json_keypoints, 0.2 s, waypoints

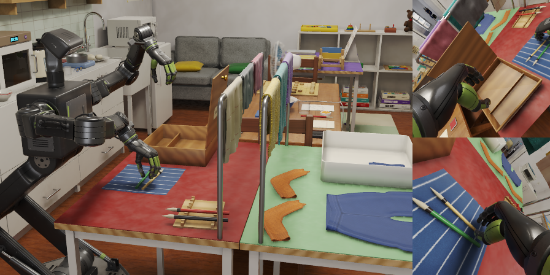R 399 -65 823, 1 -11 -99, 99 11 0, 18, tips 15 31 124, 22 63 125, 4 63 125, -12 64 121, -27 66 110. L 337 333 1096, 1 1 -100, -94 34 0, 50, tips 15 -14 124, 21 -79 126, 4 -80 126, -12 -80 122, -28 -81 109. Base. Camera 1015 -1747 1527, -22 93 -30, 97 22 -1
{"right": {"points": [398.0, -52.5, 942.6, 380.3, -67.4, 823.3, 418.0, -63.3, 823.2], "thumb": [15.4, 30.5, 124.0], "index": [21.5, 63.4, 125.0], "middle": [3.9, 63.4, 125.2], "ring": [-12.1, 64.0, 121.5], "little": [-27.2, 66.1, 109.6]}, "left": {"points": [336.0, 331.5, 1216.1, 303.8, 344.7, 1096.1, 369.5, 320.7, 1096.2], "thumb": [14.8, -14.5, 124.0], "index": [21.2, -79.2, 125.6], "middle": [3.8, -79.7, 125.5], "ring": [-12.2, -79.8, 121.7], "little": [-27.9, -81.5, 109.5]}, "base": [0.0, 0.0, 0.000]}

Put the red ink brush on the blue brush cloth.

{"right": {"points": [404.5, -62.1, 959.0, 386.0, -72.0, 839.1, 426.7, -72.2, 839.8], "thumb": [15.4, 28.9, 124.0], "index": [20.5, 64.4, 125.0], "middle": [3.9, 64.9, 125.2], "ring": [-12.1, 65.5, 121.5], "little": [-27.1, 67.6, 109.6]}, "left": {"points": [336.2, 331.6, 1216.0, 303.8, 344.9, 1096.0, 369.8, 320.8, 1096.1], "thumb": [14.8, -14.6, 124.1], "middle": [3.8, -80.0, 125.5], "little": [-27.5, -81.3, 108.9]}}
